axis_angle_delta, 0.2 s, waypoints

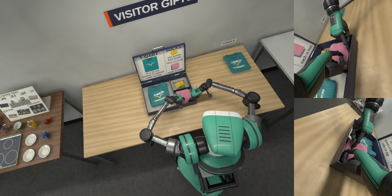R 526 -29 847, 0 -4 -100, 5 100 -4, 0, tips 32 83 86, 29 111 122, 6 41 63, -10 37 59, -22 37 55. L 511 133 870, -2 3 -100, -57 82 4, 0, tips 33 -78 94, 29 -110 121, 5 -40 63, -10 -37 59, -22 -37 54. Base. Camera -128 337 2270, 48 4 -87, -21 -97 -16

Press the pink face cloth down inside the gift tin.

right position: 0.0 -0.2 -0.3; rotation: -0.11 0.85 -0.51 0.3; thumb: 0.0 0.0 0.0; index: 0.0 0.0 0.0; middle: 0.0 -0.1 0.0; ring: 0.0 0.0 0.0; little: 0.0 0.0 0.0
left position: 0.0 0.0 -0.9; thumb: 0.0 0.0 0.0; index: 0.0 0.0 0.0; middle: 0.0 0.0 0.1; ring: 0.0 0.0 0.0; little: 0.0 0.0 0.0
base: 0.0 0.0 0.0
